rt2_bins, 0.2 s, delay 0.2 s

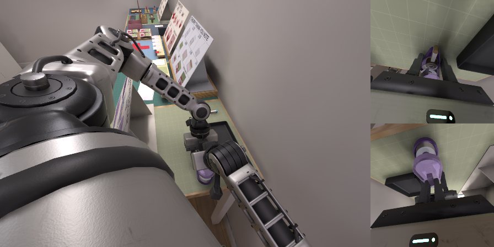R 308 247 78, 22 48 -85, -91 42 0, 11. L 317 264 15, -18 -36 -92, 90 -44 0, 43. Base. Head 53 47. Camera 88 63 542, 42 55 -73, 80 -61 0

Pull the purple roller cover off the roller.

0 125 118 132 128 128 126 255 128 128 128 130 129 127 106 128 128 128 128 128
